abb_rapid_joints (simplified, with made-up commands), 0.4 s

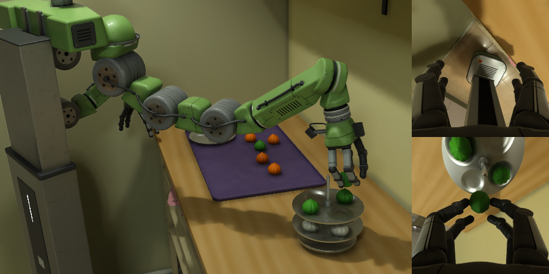R joints 65 58 14 51 125 139 43, 349 -795 1047, 9 -24 -97, 95 31 0, 35, tips 19 -26 146, 18 25 146, -18 21 146, -18 -21 145. L joints -1 -59 91 85 109 160 -142, 344 192 901, 0 0 -100, 31 -95 0, 126, tips 18 74 147, 18 -74 147, -18 -74 147, -18 74 147. Torso joints 671. Base. Camera -632 -1531 1663, 55 74 -38, 78 -62 -6
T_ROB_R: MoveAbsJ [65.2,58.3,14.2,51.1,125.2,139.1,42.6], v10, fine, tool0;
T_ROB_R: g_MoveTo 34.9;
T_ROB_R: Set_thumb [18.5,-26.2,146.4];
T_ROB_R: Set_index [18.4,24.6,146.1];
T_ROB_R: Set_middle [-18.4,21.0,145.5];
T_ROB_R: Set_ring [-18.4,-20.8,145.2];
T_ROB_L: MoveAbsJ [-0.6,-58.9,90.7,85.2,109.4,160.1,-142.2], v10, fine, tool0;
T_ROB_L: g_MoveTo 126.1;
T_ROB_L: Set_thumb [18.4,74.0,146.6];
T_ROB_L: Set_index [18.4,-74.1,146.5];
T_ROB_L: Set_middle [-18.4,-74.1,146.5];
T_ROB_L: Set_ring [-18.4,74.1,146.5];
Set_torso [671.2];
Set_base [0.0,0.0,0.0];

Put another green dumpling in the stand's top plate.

T_ROB_R: MoveAbsJ [66.7,55.0,12.5,54.0,127.5,135.0,46.2], v100, fine, tool0;
T_ROB_R: g_MoveTo 20.3;
T_ROB_R: Set_thumb [18.5,-23.1,146.0];
T_ROB_R: Set_index [18.4,19.8,145.1];
T_ROB_R: Set_middle [-18.4,21.3,145.6];
T_ROB_R: Set_ring [-18.4,-20.7,145.3];
T_ROB_L: MoveAbsJ [-0.6,-58.9,90.7,85.1,109.4,160.1,-142.2], v10, fine, tool0;
